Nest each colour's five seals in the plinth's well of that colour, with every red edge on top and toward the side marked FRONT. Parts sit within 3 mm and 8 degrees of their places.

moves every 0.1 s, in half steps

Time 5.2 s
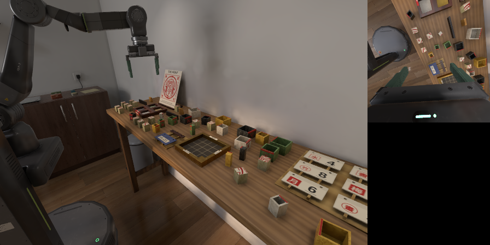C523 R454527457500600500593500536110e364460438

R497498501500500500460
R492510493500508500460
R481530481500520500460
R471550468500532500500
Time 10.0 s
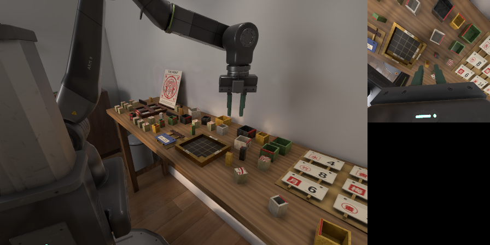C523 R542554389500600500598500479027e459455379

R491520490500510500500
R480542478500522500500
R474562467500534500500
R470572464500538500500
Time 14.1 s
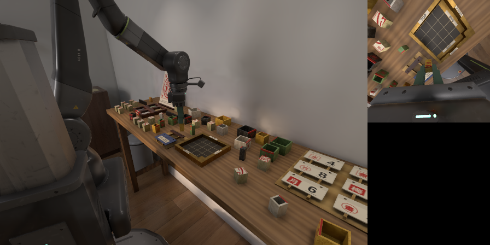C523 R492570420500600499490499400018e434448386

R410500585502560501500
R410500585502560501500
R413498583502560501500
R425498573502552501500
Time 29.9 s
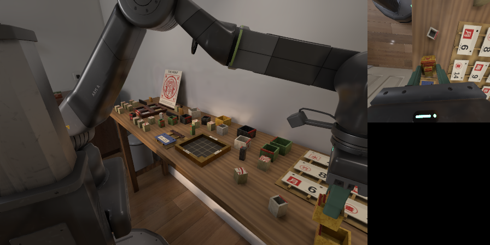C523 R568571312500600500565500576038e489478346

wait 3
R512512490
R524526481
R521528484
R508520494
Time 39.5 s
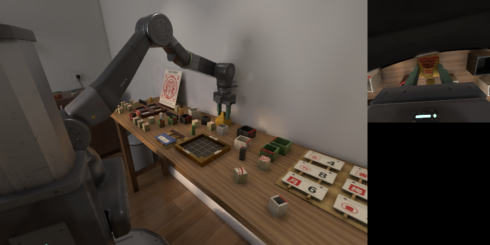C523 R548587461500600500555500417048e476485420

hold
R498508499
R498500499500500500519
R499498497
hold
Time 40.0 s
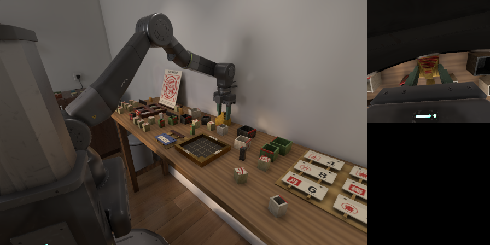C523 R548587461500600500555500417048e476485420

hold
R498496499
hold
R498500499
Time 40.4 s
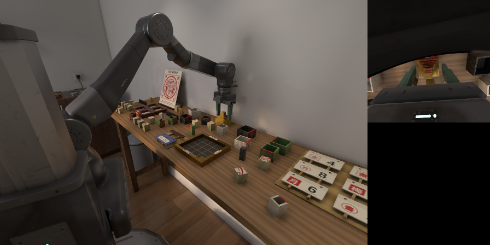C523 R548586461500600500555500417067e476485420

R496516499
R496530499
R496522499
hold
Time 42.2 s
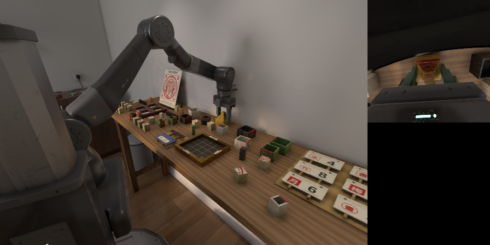C523 R548591460500600500555500416058e477487421

R496436501500496500500
R478412513500480500500
R456412527500460500500
R442430537500446500500
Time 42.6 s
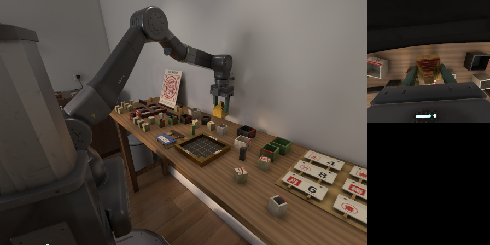C523 R544577463500600499563500423058e471479419

R433456540500438500500
R429472543502434501500
R429476545502434501500
R431478545500436500500
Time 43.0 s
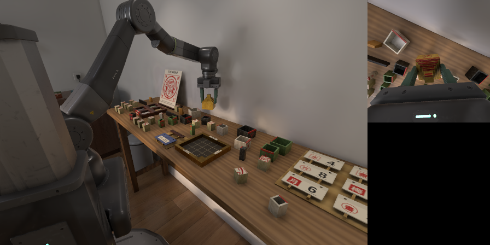C523 R530569472500600500592500460058e461473420

R431482545500436500500
R431484543500434500500
R429486543500434500500
R429490543500434500500
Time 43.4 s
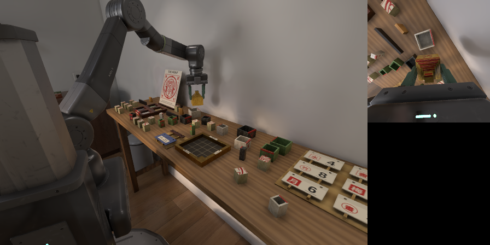C523 R513566483500600499599500515058e452471423

R429490543502434501500
R429494543502436501500
R429498543500436500500
R431502543500434500500
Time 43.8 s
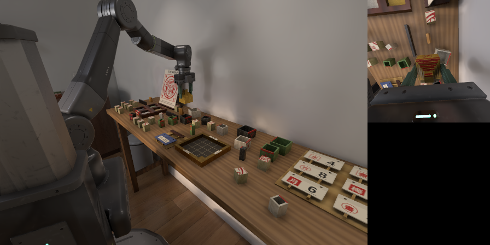C523 R498565493500600500579500561058e444470427

R431504543500434500500
R430506541500434500500
R430508541500434500500
R432512542502436501500
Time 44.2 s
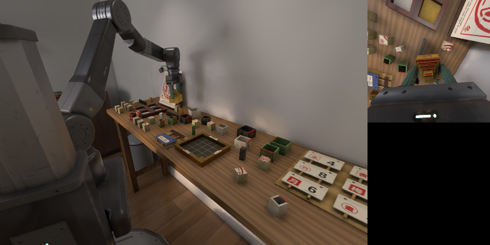C523 R483567503500600499540500592058e437471432

R431516543501436503500
R429518543499434502500
R429520543500434500500
R430520541502434501500
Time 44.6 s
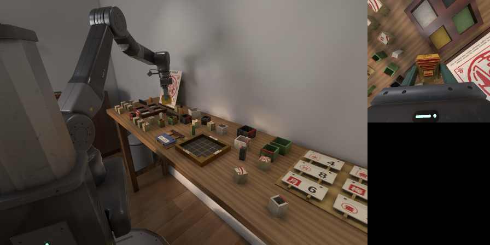C523 R467572513500600499491501600058e431475438

R432522542502436501500
R443518535502446501500
R455514526500458500500
R471504517500472500500
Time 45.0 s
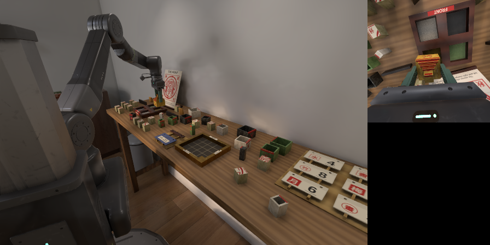C523 R455577522500600499451500587058e425479443

R480502510500482500500
hold
R496496499
hold
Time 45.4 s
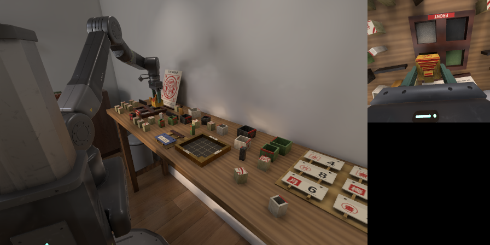C523 R452578523500600499444500583058e424480444

hold
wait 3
R499508497
R498520499
R498522499
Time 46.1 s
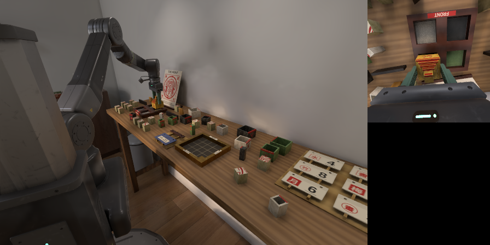C523 R452582523500600499444500583058e424481445

R499518497
R499518496
R499518496
R499518496
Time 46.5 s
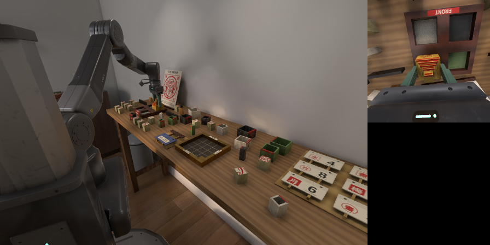C523 R452586523500600500444500583058e424483447

R499520496
R499522497
R499520497
R499522497
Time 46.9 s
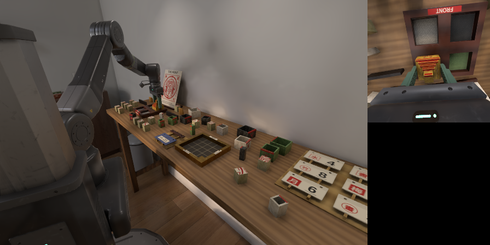C523 R452587523500600500444500583058e424484447

hold
hold
R499508497500500500500
R499500497500500500510
R499498497500500500509
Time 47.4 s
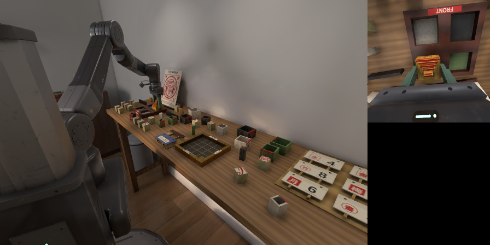C523 R452587523500600500444500583058e424484447

hold
hold
hold
hold
hold
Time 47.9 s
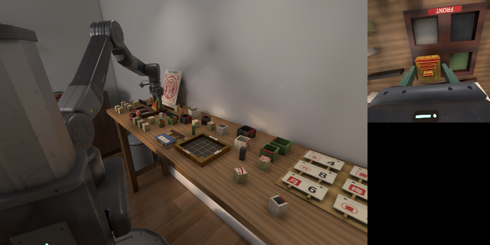C523 R452587523500600500444500583067e424484447

hold
R499466497
R499434496500502500500
R507420487500512500500
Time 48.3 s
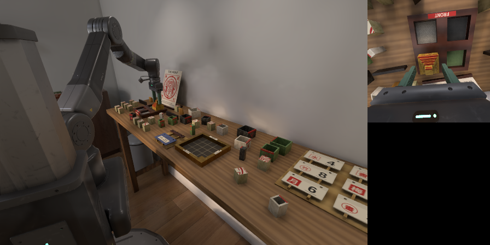C523 R452580523500600500445500583067e424481445

R516430474500524500500
R526458456500542500500
R534488442500560500460
R540502436500566500500
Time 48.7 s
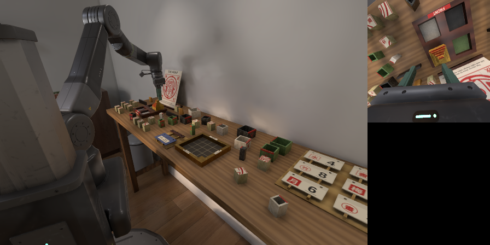C523 R458571514500600500473500596067e426473437

R540504436500566500500
R540506436500566500500
R538506435498566499500
R538506435498568499500
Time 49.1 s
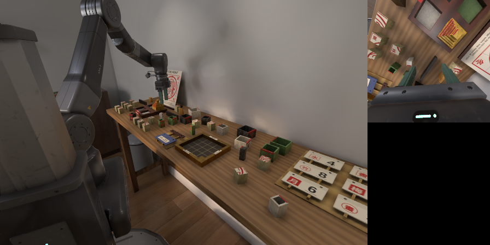C523 R468573499499600500529500596067e430467430

R540504436501568498500
R541504434501566498500
R539504433498566499500
R538506435498566499500
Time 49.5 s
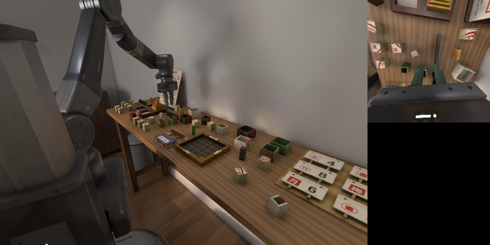C523 R476574487500600500568500573027e434463423

R540506436500566500500
R540504436500566500500
R538504435500566500500
R538506435500566500500
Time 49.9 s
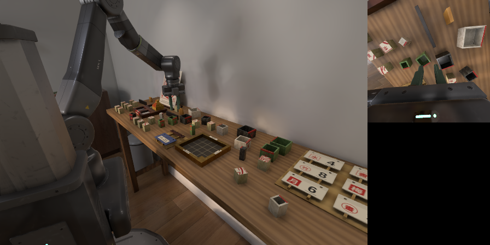C523 R485576473500600500595500531027e438460416

R540506436498568499500
R540506436498568499500
R539506438500566500500
R539504438500566500500
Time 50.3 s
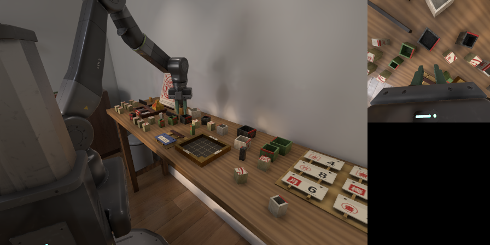C523 R495578457499600500597501474027e442459411

R538504435498566499500
R538504435499566497500
R537506439501564498500
R532506448500554500500
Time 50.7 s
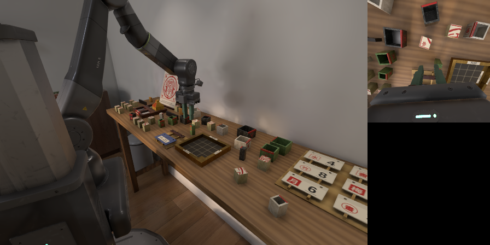C523 R503579444500600500573500432027e447458405

R526504458500544500500
R516502472498530499500
R509500482498518499500
R503500492500508500500
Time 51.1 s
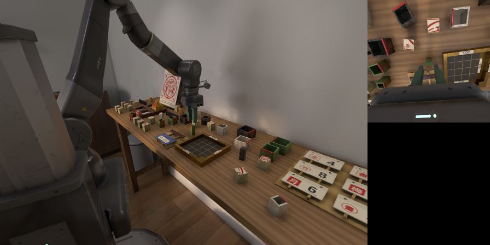C523 R507580438500600500558500418027e449458403

hold
hold
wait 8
R498512499500508500500
R496526499500514500500
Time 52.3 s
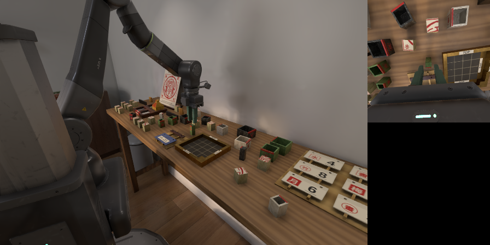C523 R507581438500600500556500417027e450458403

R496534499500510500500
R498530499
R498518499
R498506499
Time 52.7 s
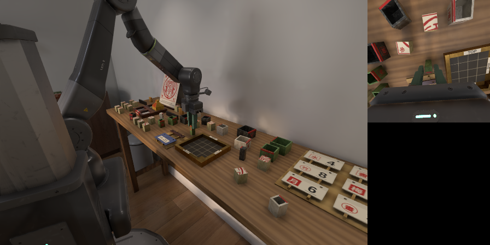C523 R507587438499600500552500415027e452460406

hold
R498498499500500500473
hold
hold
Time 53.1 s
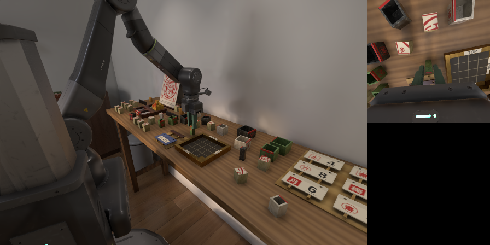C523 R506587438499600500552500415018e452460406

hold
hold
hold
R498470499
R496440501501498498500
